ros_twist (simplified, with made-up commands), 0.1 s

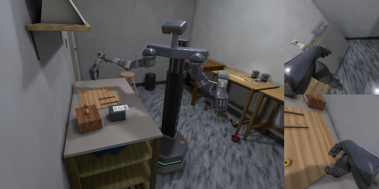R 266 -709 134, 0 1 -100, 100 9 0, 37, tips 15 21 125, 23 72 126, 6 73 125, -10 40 66, -21 39 59. L 338 416 175, 20 4 -98, -96 -17 -21, 96, tips 15 12 123, 21 -106 124, 4 -106 125, -13 -107 122, -28 -104 102. Base. Camera 1319 409 680, -79 -43 -44, -49 87 3

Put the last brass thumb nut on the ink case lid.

right_twist: {linear: {x: 0.007, y: 0.007, z: 0.003}, angular: {x: -0.02, y: 0.01, z: 0.00}}
right_gripper: {position: 0.037}
right_thumb: {thumb_x: 0.000, thumb_y: 0.000, thumb_z: 0.000}
right_index: {index_x: 0.000, index_y: 0.000, index_z: 0.000}
right_middle: {middle_x: 0.000, middle_y: 0.000, middle_z: 0.000}
right_ring: {ring_x: 0.000, ring_y: 0.000, ring_z: 0.000}
right_little: {little_x: 0.000, little_y: 0.000, little_z: 0.000}
left_twist: {linear: {x: 0.007, y: 0.007, z: -0.005}, angular: {x: 0.00, y: 0.00, z: 0.00}}
left_gripper: {position: 0.096}
left_thumb: {thumb_x: 0.000, thumb_y: 0.000, thumb_z: 0.000}
left_index: {index_x: 0.000, index_y: 0.000, index_z: 0.000}
left_middle: {middle_x: 0.000, middle_y: 0.000, middle_z: 0.000}
left_ring: {ring_x: 0.000, ring_y: 0.000, ring_z: 0.000}
left_little: {little_x: 0.000, little_y: 0.000, little_z: 0.000}
cmd_vel: {linear: {x: 0.150, y: 0.199}, angular: {z: -0.32}}
